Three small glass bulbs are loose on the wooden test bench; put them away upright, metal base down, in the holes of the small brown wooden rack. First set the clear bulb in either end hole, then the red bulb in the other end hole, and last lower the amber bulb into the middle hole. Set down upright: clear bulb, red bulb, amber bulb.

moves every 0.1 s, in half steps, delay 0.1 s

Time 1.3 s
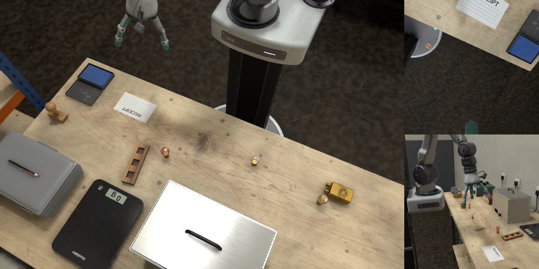C563 R448648401483598495413487547119t500431623i559534623m441534623e499554416

hold
R500494500
R500480500e500482500
R500464500e500464500
R497452500e500454500
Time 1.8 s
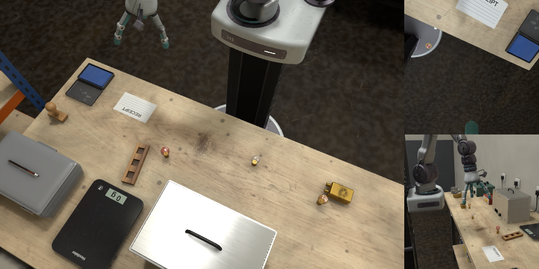C563 R448644400483598495413487547119t500431623i559534623m441534623e499550416

R497448500e504454501
R499452502e502456501
R500462500e496458499
R498478499e490466497
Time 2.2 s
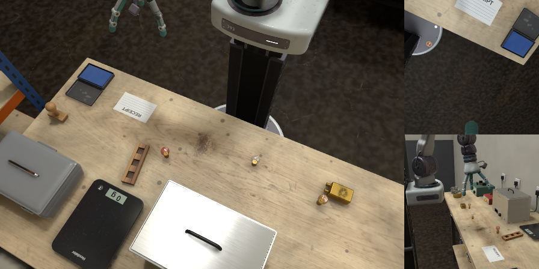C563 R448634401483598495413487547119t500431623i559534623m441534623e499541416

R498492499
hold
hold
hold
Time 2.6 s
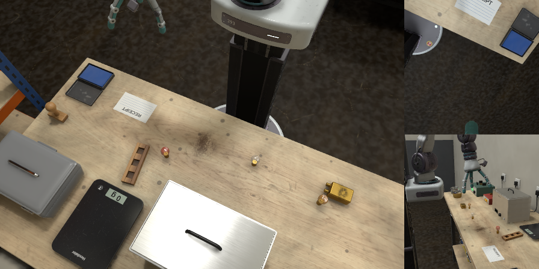C563 R448633400483598495413487547119t500431623i559534623m441534623e498539416

hold
R508514481499494502500t500511500i490494500m510494500
R518532461498486506500t500512500
R528548438495478509500t500511500i491495500m509495500
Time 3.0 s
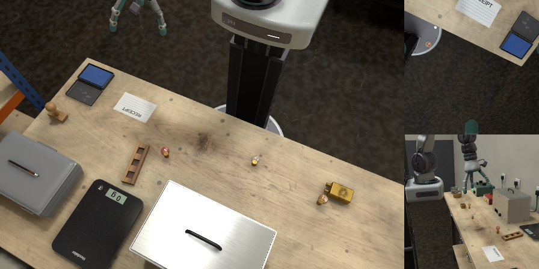C563 R449636397481598493411486544107t500440624i552530624m448530624e498539414

R534556423493474512500t500508499i491495499m509495499
R542558413490472513500t500506500i491495500m509495500
R544556410489470514500t500505500i491495500m509495500
R548552408487470513500t500505500i490494500m510494500
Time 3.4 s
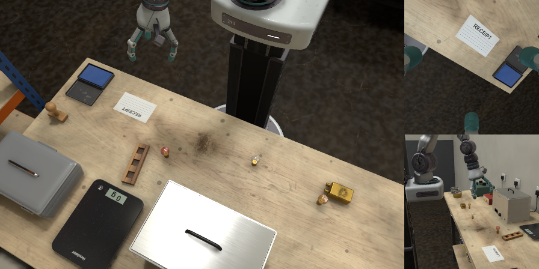C563 R456648381475595484406479526086t500448623i542524623m458524623e493543405

R551550408486472512500t500507500i490494500m510494500
R553548409484472511500t500508500i490494500m510494500
R556548409484472511500t500508500i495497500m505497500
R561546411483472509500t500508500i496497500m504497500
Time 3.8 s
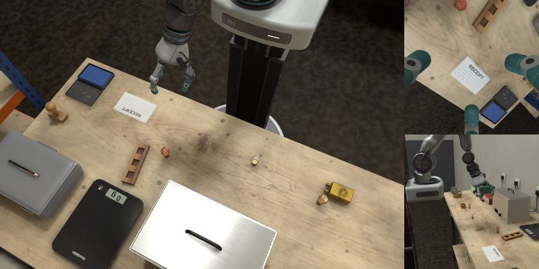C563 R466658362472591469404473510065t500456623i532518623m468518623e491550389

R568544416482472507500t500508500i496498500m504498500
R574544424482472507500t500500499i498499500m502499500
R580546430481472505500t500509498i486492496m514492496
R587546441482472504500t500505500i499499500m501499500
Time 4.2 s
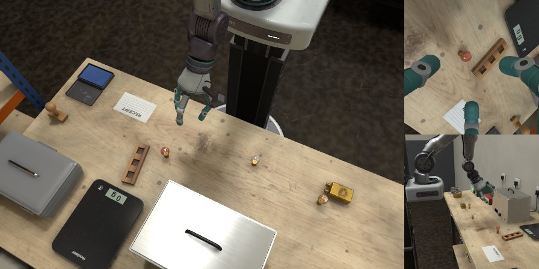C563 R480667346475585453405469494055t500462623i528516623m472516623e494562373

R592546450480472502500t500511498i488493496m512493496
R597548464479472501500t500501501i505503501m495503501
R600548476480472500500
R600550492481474498500
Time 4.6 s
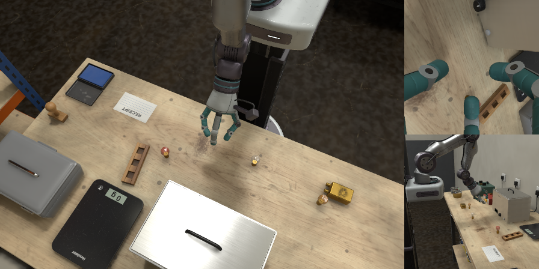C563 R499677337484577439408465480045t500469623i525514622m475514622e504577358

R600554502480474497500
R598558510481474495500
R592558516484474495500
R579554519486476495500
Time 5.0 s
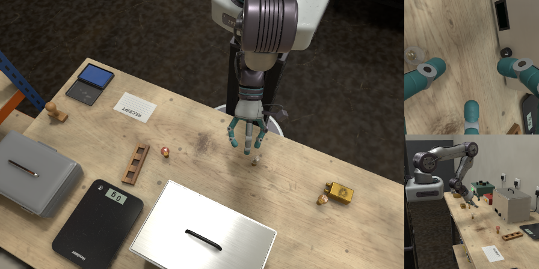C563 R519689338498569428412464468051t500468623i528516623m472516623e519600349

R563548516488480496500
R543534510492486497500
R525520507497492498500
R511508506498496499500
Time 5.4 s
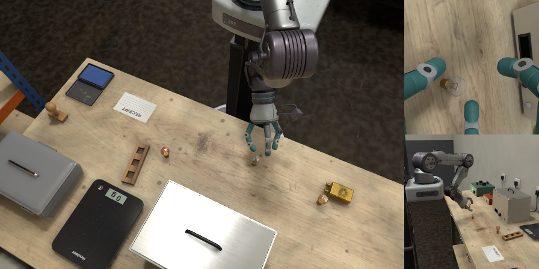C563 R529696340507565424415464461051t500468623i528516623m472516623e528613349

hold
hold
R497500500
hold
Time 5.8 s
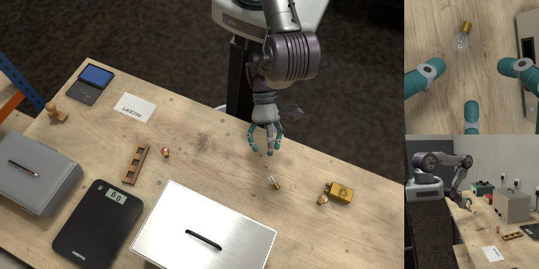C563 R530697340508565424415464461051t500468623i528516623m472516623e529614350

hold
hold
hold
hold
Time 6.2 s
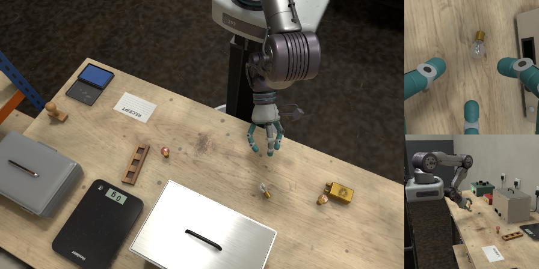C563 R530697340508565424415464461051t500468623i528516623m472516623e529614350

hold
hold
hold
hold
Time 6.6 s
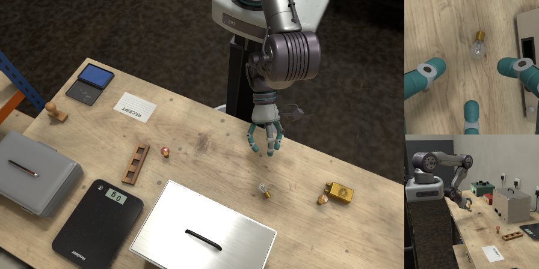C563 R530697340508565424415464461051t500468623i528516623m472516623e529614350

R495498496500488513500
R495500491501476528500
R493500487503464542500
R493500487505458549500
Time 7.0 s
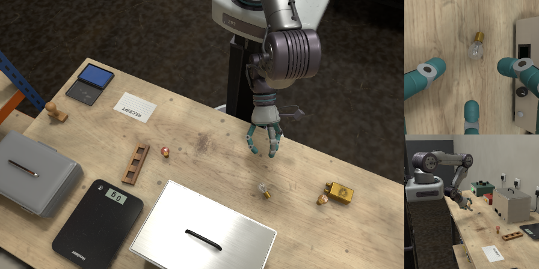C563 R529697338507567426430450449051t500468623i528516623m472516623e528611349

R493500487505454552500
R493500487505452552500
R493500489505450552500
R493500489505448552500
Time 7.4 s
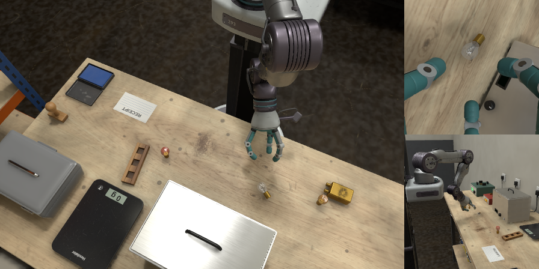C563 R529697335505572431473434430051t500468623i528516623m472516623e527605349

R493500489505448549500
R495500491506448548500
R493500492506446548500
R493500492506444548500
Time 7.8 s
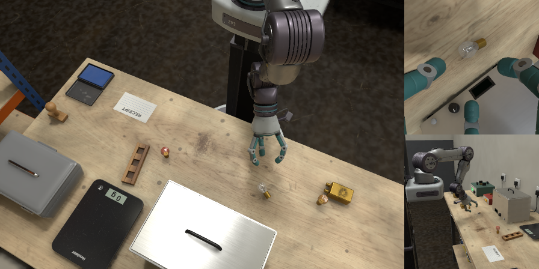C563 R528698333504577436524437426051t500468623i528516623m472516623e527600350

R493500489506444545500
R493500489506444545500
R493500492507442543500
R493500492507442543500
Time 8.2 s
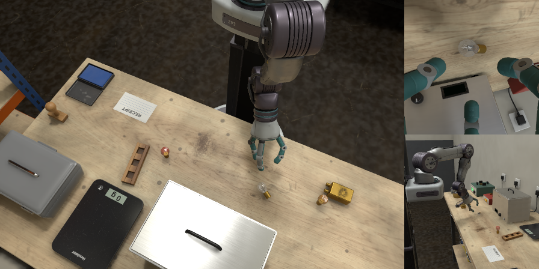C563 R527698331504581441569456443052t500468623i528516623m472516623e526596350

R493500492507442541500
R493500489507440541500
R493500492508440539500
R493500489508438539500
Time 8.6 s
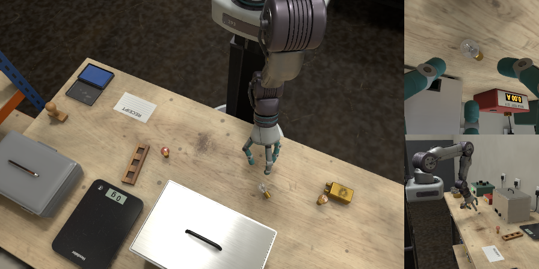C563 R526698329503585447596483477052t500468623i528516623m472516623e525593351

R492500491506438538500
R492502491507438536500
R493502492509438535500
R495502491507436533500
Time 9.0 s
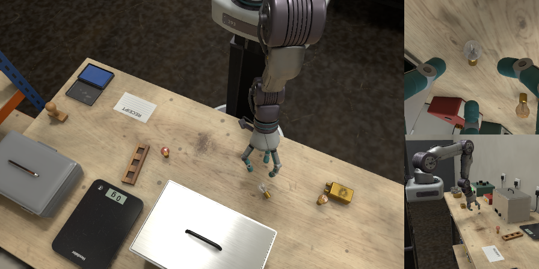C563 R526699327502589454597509521052t500468623i528516623m472516623e525591351

R493500489507436533500
R493502489508436532500
R493504489510434530500
R493504489508436529500
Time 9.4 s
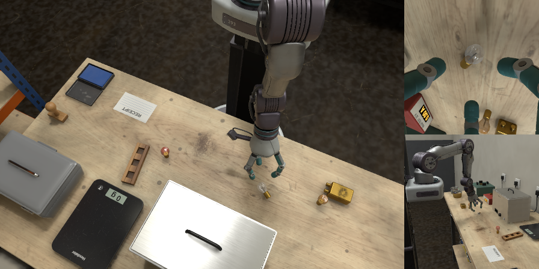C563 R525700324501592460573526563052t500468623i528516623m472516623e524590351

R493504489506442525500
R493504489505450519500
R493504492505462514500
R495502496503476510500
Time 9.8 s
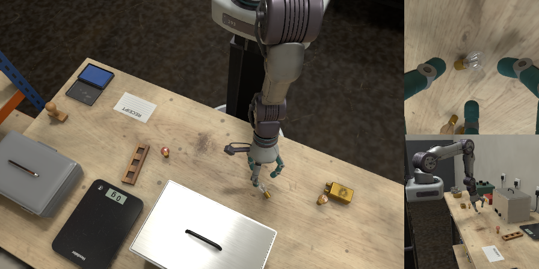C563 R524701322501594465542532585052t500468623i528516623m472516623e523591351

R496502499501484506500
R497502500502490504500
R497500500
R497498500500498500500
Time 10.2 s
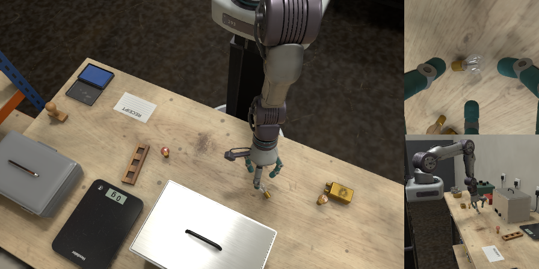C563 R524701321501594466533532589052t500468623i528516623m472516623e523591351

hold
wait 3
R496498505
hold
R495498504
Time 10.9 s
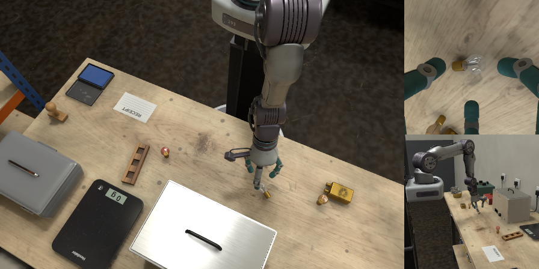C563 R524701321501594466533532589052t500468623i528516623m472516623e523591351

hold
hold
hold
R506518499500498500500t500505500i496498500m504498500
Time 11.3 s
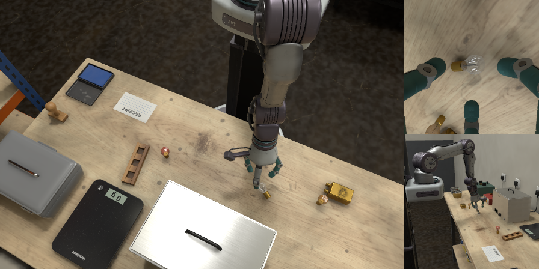C563 R523701321501594466533532589052t500468623i528516623m472516623e523591351

R514536498500496500500
R514544495t500505500
R509542492498498499500t500504500i496498500m504498500
R503532492t500504499i495497499m505497499
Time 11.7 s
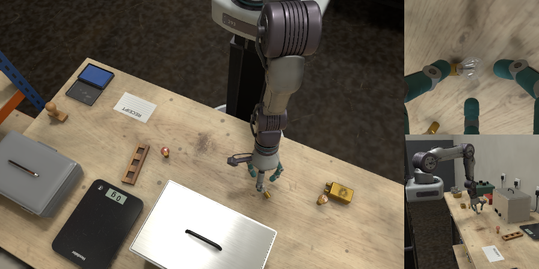C563 R526710320501594466531532589042t500473623i524514623m476514623e525599350

R501520496t500513495i484491494m516491494
R500514497t500505499i495497499m505497499
R497512498t500510497i488493495m512493495
R497508500t500493503i507504503m493504503
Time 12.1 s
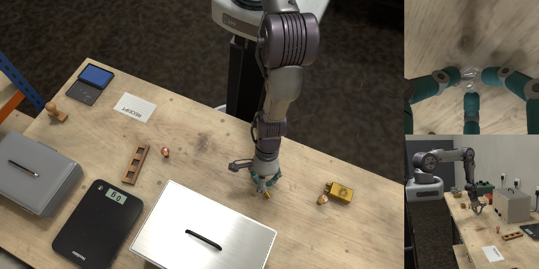C563 R527713319502594466531532589022t500481621i515509620m485508620e525603349

R497502500t500492502i508505503m492504503
Rt500491503i510506504m490506504
Rt500496501i505503502m495503502
Rt500504501i497498501m503498501
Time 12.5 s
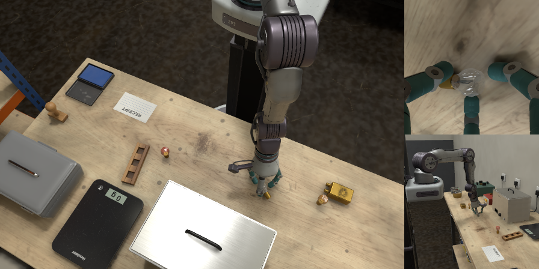C563 R527714318502594466531532589038t500473624i521512623m477513623e525603349

Rt500506500m505497500
Rt500506499
Rt500507499i495497500m506497499
Rt500506500i495497500m505497500
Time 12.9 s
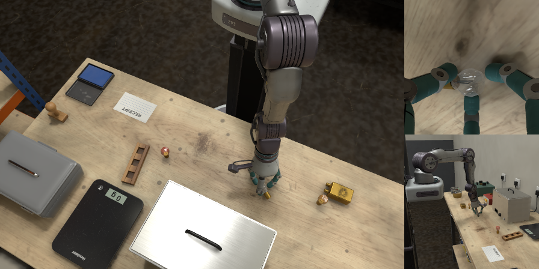C563 R527714319502594466531532589027t500480623i517510623m482510623e525604349

Rt500505500i495497500m505497500
Rt500502499i496498498m504498498
hold
R496496502
R493472502500506497500
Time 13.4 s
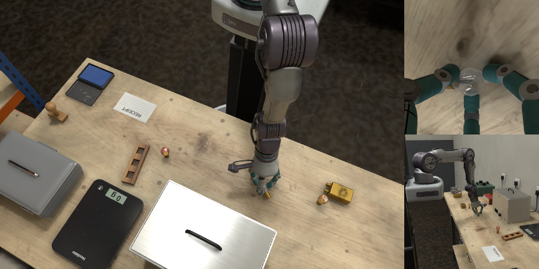C563 R527714319502594466531532589025t500481624i516509623m483510623e525603349

R485446503498516496500
R467436507494536488500
R450440509491556483500t500503499
R443448509487568477500
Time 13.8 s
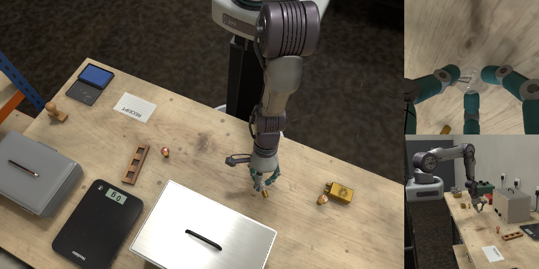C563 R522704319500593463549533581022t500481623i514508622m485509622e521592351

R444456507486570476500m501499500
R444466507487568475500
R444472507487568475500
R444478507485568473500
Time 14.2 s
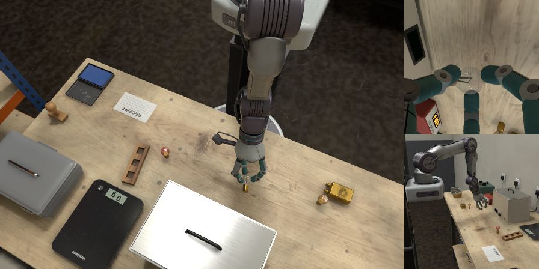C563 R511695320495589455586527544022t500482623i514508622m485509623e514587353

R445482508484568472500
R444486510482568471500
R445490508482566471500
R445494508480564470500
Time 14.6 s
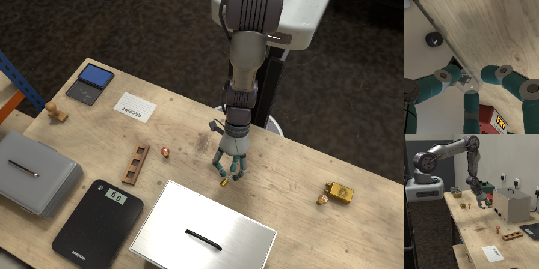C563 R501692321489585448599510495022t500482623i514508622m485509623e506586354

R447496510479564468500
R447498510477564467500
R448498508476564469500
R448500508475562468500
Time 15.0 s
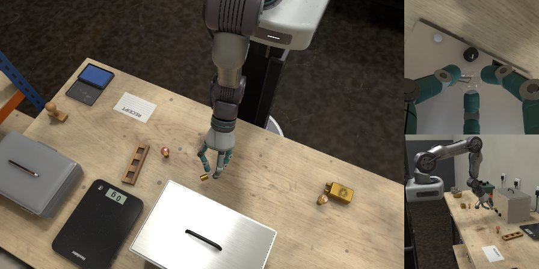C563 R490691322482579442586485452022t500482623i514508622m485509623e500588355

R448500508476562466500
R448498508474560465500
R450498509471560465500
R450500509469560465500
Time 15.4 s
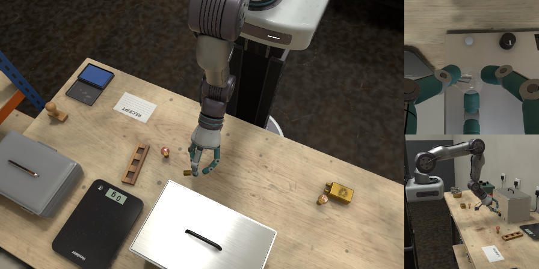C563 R480691323474574438551456426022t500482623i514508622m485509623e493592357

R448500508469558465500
R448500508467556464500
R448500508465556463500
R447500510465556463500
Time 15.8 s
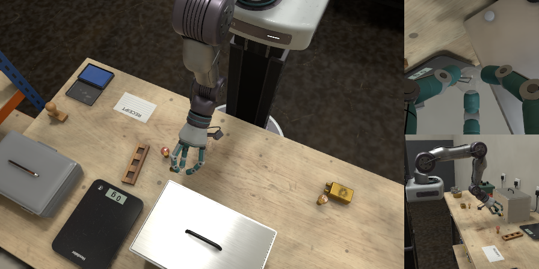C563 R470691325465566434506431428022t500482623i514508622m485509623e487596359

R445500508464554462500
R444500510463552463500
R443500509460552464500
R440504509458552463500
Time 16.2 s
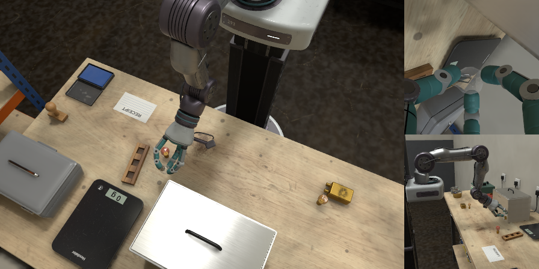C563 R458691326456559432462419455022t500482623i514508622m485509623e481600362

R437506509458550463500
R434510510457548464500
R431514510456548466500
R431524510457544467500t500503499i499498500m501498500
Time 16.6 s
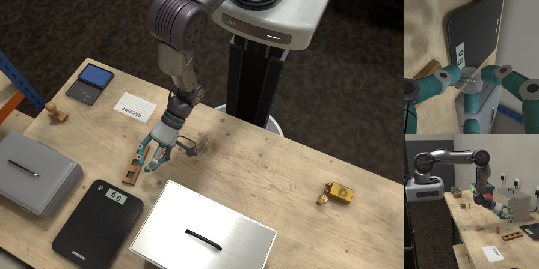C563 R445693327446551433433426498022t500482623i514508622m485509623e475607365

R437530509459538471500i499498500m501498500
R451528508470528480500i499498499m501498499
R468522508480518487500i498498499m501498499
R485512506i498498499m501498499
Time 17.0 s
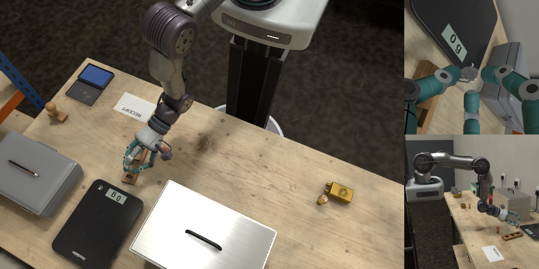C563 R434698328439544434424443532022t500482623i514508623m485509623e471616369

R495504504497502498500i499498499m501498499
Ri499498499m501498499
R500498503500500500500i499498499m501498499
R500500503i499498500m501498500
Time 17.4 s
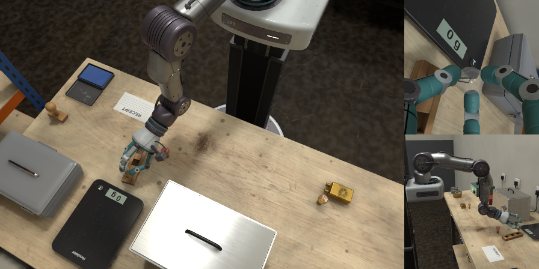C563 R432699329438544435424446536022t500482623i514508622m485509623e471617369

R501502506504496508500i499498500m501498500
R499502507506494515500i499498500m501498500
R500504510508492519500i498497499m501498499
R499506507508492522500i498497499m501498499
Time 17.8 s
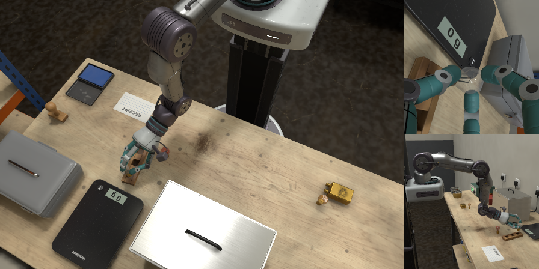C563 R432699329437541434427440532022t500482623i514508623m484509623e471619370

R499506507508492519500i499497499m501498499
R499508504506494512500i499498499
R500512503502498507500i499498499
R500514503i499498499
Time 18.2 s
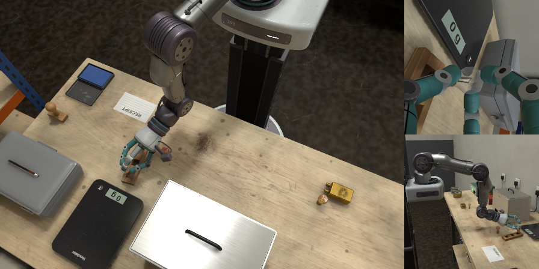C563 R432701330436538433433430525022t500482623i514508623m485509623e471623370

R500516503500500500500i499497499
R499516502i499497499
R500518500i499497499
R500518500i498497499
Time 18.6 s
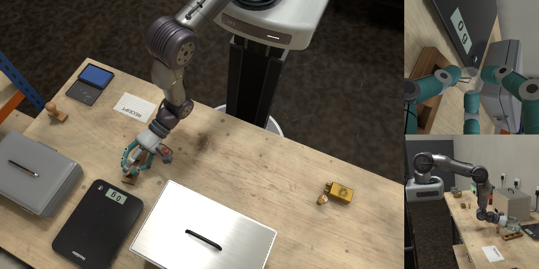C563 R432704330436537433433430525022t500483623i516509623m485509623e472626371

R498514499i495496498
hold
Rm502499499
Rm502499499
